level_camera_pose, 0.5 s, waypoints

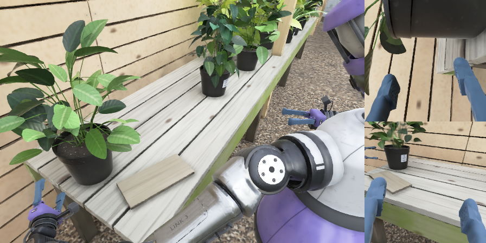R 430 476 723, -98 7 21, 22 19 96, 100. L -446 609 462, -36 4 93, 40 91 11, 76. Camera 720, 0 57 82, 100 0 0
R608619431402507521522519596100 L389652365464504593540591511076

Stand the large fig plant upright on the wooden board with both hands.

L376660365439514578552581526100
